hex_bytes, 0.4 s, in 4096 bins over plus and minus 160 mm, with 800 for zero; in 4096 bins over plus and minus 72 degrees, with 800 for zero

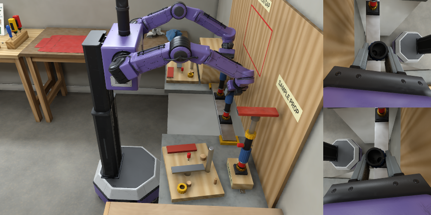R 379 787 1182, -7 81 58, 99 -1 13, 40. L 390 783 1428, -11 81 -57, -98 1 21, 40. Base. Camera 1808, 1 60 80, 100 -1 0

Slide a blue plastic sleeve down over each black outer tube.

6CF8019A9800800800FED6DF8059AF800800800FE0800800800
